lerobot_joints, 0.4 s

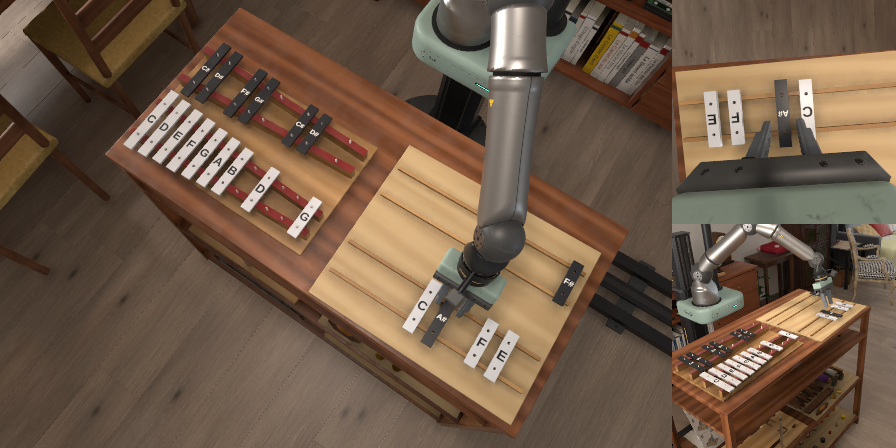R joints -29 44 4 81 -19 39 42, 634 319 935, 34 1 -94, 4 -100 0, 35. Torso joints 522. Base. Camera 904 278 1942, -26 -21 -94, -59 81 -2
{"j1.pos": -29.1, "j2.pos": 43.8, "j3.pos": 3.6, "j4.pos": 81.1, "j5.pos": -19.4, "j6.pos": 39.1, "j7.pos": 42.5, "grip.pos": 32, "t1.pos": 521.7, "forward.pos": 0.0, "left.pos": 0.0, "turn_left.pos": 0.0}

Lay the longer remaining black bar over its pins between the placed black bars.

{"j1.pos": -29.2, "j2.pos": 44.7, "j3.pos": 3.5, "j4.pos": 80.6, "j5.pos": -19.4, "j6.pos": 38.5, "j7.pos": 42.6, "grip.pos": 32, "t1.pos": 521.7, "forward.pos": 0.0, "left.pos": -0.1, "turn_left.pos": 0.0}
